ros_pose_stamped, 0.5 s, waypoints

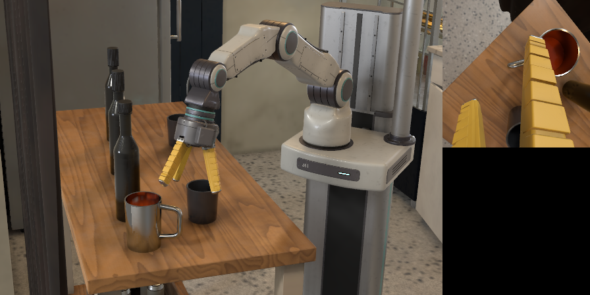R 691 -70 130, 33 -4 -94, 31 -94 14, 101. Camera 1919 725 762, -81 -47 -35, -50 86 1
pose: {position: {x: 0.6910, y: -0.0701, z: 0.1302}, orientation: {x: 0.972, y: 0.166, z: 0.160, w: 0.046}}
gripper: {position: 0.1007}

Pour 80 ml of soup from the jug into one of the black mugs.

pose: {position: {x: 0.7124, y: -0.0594, z: 0.1220}, orientation: {x: 0.970, y: 0.163, z: 0.173, w: 0.045}}
